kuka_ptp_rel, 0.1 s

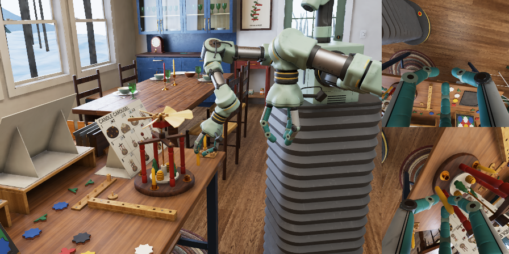R joints 100 3 -128 109 -143 83 -68, 497 -28 154, 46 -16 -87, 82 -30 49, 18, tips 0 -23 147, 13 6 148, -12 6 148. L joints 108 86 -86 122 -129 136 92, 325 443 359, 1 0 -100, -27 96 -1, 30, tips 0 23 147, 20 -11 146, -20 -11 147. Torso joints 485. Base. Camera 646 1294 672, -8 -95 -30, -99 10 -3

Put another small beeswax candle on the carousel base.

R: PTP_REL {A1 -1.10, A2 -0.23, A3 -0.22, A4 -2.72, A5 0.36, A6 -1.23, A7 -1.28}
R: GRIP(3.4)
L: GRIP(30.5)
